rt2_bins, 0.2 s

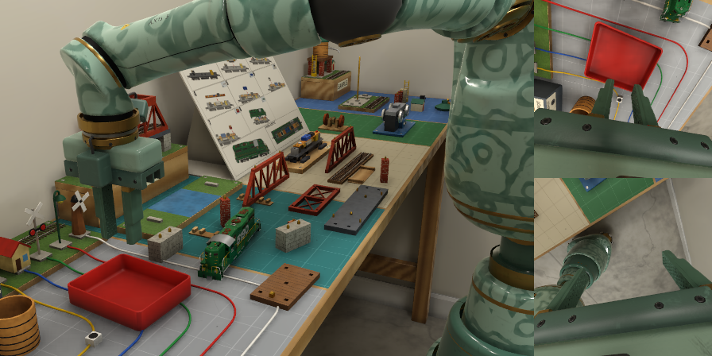R 296 -415 292, 0 0 -100, 0 -100 0, 110. L 319 635 112, 3 -3 -100, -95 -30 -1, 27. Base. Camera -243 1011 421, 61 -71 -34, -76 -65 0

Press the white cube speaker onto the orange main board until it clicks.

0 128 128 128 128 128 128 0 117 164 114 130 129 128 192 128 128 128
